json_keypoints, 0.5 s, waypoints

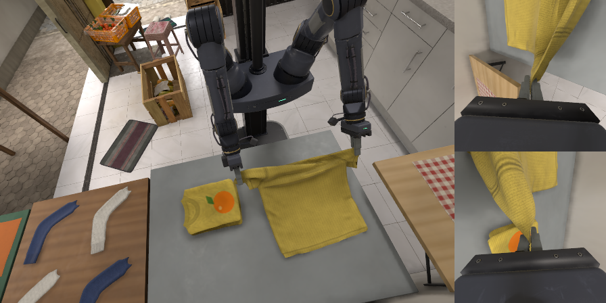R 529 -232 138, 64 0 -77, 77 0 64, 3. L 528 233 138, 64 0 -77, -77 0 -64, 2. Base. Camera 866 -241 911, -53 -1 -85, 20 97 -14
{"right": {"points": [452.1, -232.7, 230.0, 519.9, -232.2, 130.3, 537.9, -232.2, 145.3]}, "left": {"points": [451.1, 233.0, 230.4, 519.4, 232.8, 131.1, 536.7, 232.8, 145.6]}, "base": [0.0, 0.0, 0.000]}

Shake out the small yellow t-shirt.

{"right": {"points": [364.3, -232.5, 198.4, 422.8, -232.3, 93.1, 439.4, -232.3, 104.3]}, "left": {"points": [362.9, 232.1, 199.0, 421.6, 231.9, 93.9, 438.2, 231.9, 105.1]}}
